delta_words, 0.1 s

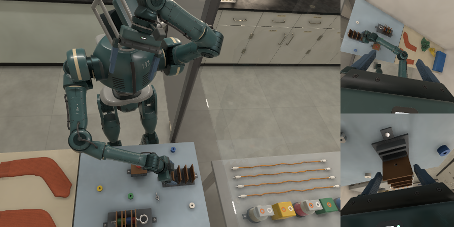R 146 1082 364, 54 84 7, -12 -1 99, 87. L -53 499 471, -20 83 -52, -93 -33 -18, 110. Base. Camera 1153, 10 83 55, 99 -12 0

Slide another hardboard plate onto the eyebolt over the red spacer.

R left 1 down 20 near 1 tipaway 0 close 3 L right 0 B500500500
